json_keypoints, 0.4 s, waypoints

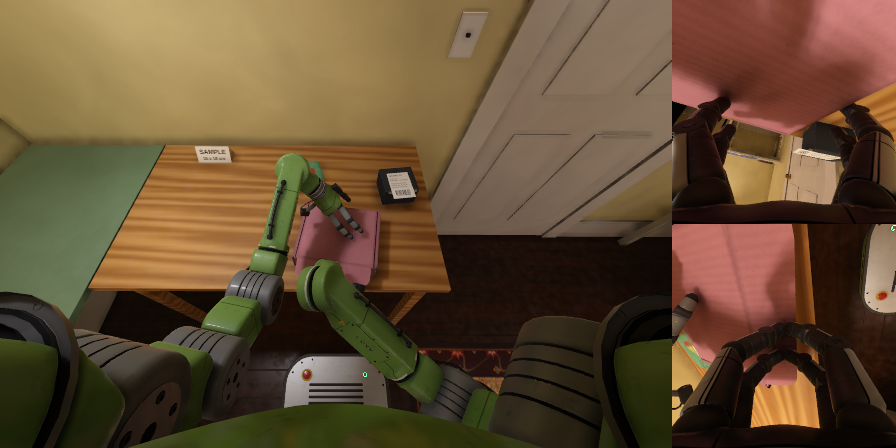R 360 23 72, 44 0 -90, -88 18 -43, 0, tips 18 -4 146, 18 8 146, -18 6 147, -18 -6 147. L 553 -40 83, 0 -58 -81, 96 23 -16, 120, tips 19 68 146, 18 -68 146, -18 -68 147, -18 68 146. Base. Head 0 57. Camera 103 0 741, 54 0 -84, 0 -100 0
{"right": {"points": [307.4, 23.5, 179.9, 368.6, 21.1, 76.2, 350.9, 24.8, 67.6], "thumb": [18.2, -4.2, 146.4], "index": [18.4, 8.2, 146.3], "middle": [-18.4, 6.2, 146.6], "ring": [-18.4, -6.0, 146.8]}, "left": {"points": [552.5, 29.7, 180.4, 619.8, -24.0, 71.4, 485.5, -55.9, 93.9], "thumb": [18.6, 68.1, 146.4], "index": [18.4, -67.7, 146.4], "middle": [-18.4, -68.1, 146.8], "ring": [-18.4, 67.8, 146.4]}, "base": [0.0, 0.0, 0.000], "head": [0.000, 0.998]}

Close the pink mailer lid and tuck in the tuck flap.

{"right": {"points": [300.0, 25.1, 164.9, 369.6, 21.1, 66.7, 352.6, 24.6, 56.6], "thumb": [18.2, -0.8, 145.1], "index": [18.4, 3.8, 144.5], "middle": [-18.4, 1.2, 143.7], "ring": [-18.4, -1.0, 143.8]}, "left": {"points": [552.0, 29.6, 180.7, 619.7, -24.0, 72.0, 485.5, -55.9, 93.9], "thumb": [18.7, 68.2, 146.7], "index": [18.4, -67.4, 146.8], "middle": [-18.4, -67.5, 147.0]}, "base": [0.1, -0.1, 0.000], "head": [0.002, 0.998]}
